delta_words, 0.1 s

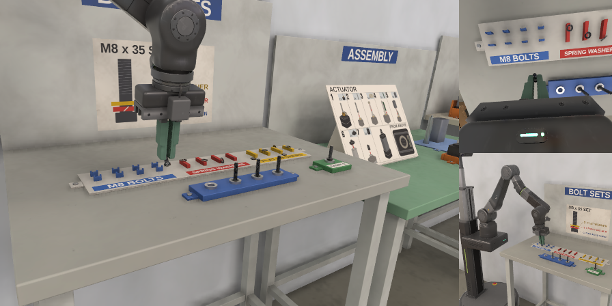R -106 181 593, -10 98 15, 83 0 55, 6. Base. Camera 1116, 2 29 96, 100 -6 0

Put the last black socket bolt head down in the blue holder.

R right 29 up 1 near 5 tipaway 7 tipleft 5 close 6
